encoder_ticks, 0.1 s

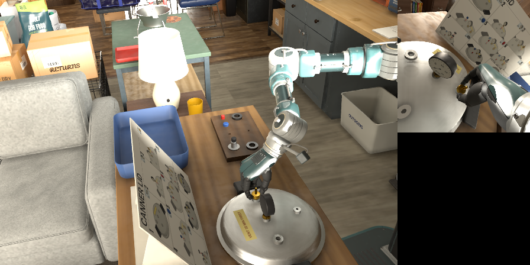R joints 87 32 -95 98 51 -71 75, 611 -34 64, 0 0 -100, 100 -1 0, 11, tips 14 28 125, 17 62 125, 6 45 70, -10 42 62, -21 41 56. Torso joints 613. Base. Camera 988 662 829, -25 -79 -57, -94 34 -6
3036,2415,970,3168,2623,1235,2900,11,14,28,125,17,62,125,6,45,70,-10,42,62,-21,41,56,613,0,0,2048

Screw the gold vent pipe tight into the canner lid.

3037,2414,970,3168,2623,1235,2900,15,15,24,124,16,67,125,6,45,69,-10,42,63,-22,41,56,613,0,0,2048
